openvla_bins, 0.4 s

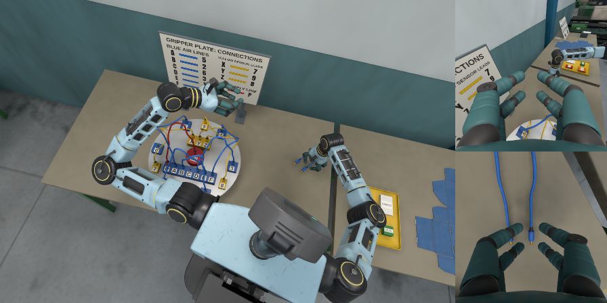R 397 53 1217, -6 41 91, 59 75 -30, 23, tips 18 -20 131, 19 20 131, -19 20 131, -19 -20 131. L 26 -174 853, 87 -7 49, 26 91 -32, 18, tips 18 17 131, 19 -17 131, -19 -17 131, -19 17 131. Base. Camera 1939, 7 -41 -91

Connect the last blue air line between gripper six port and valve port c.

126 132 139 128 128 128 53 128 128 128 128 128 128 128 128 128 128 128 128 128 128 128 128 128 128 41 128 128 128 128 128 128 128 128 128 128 128 128 128 128 128
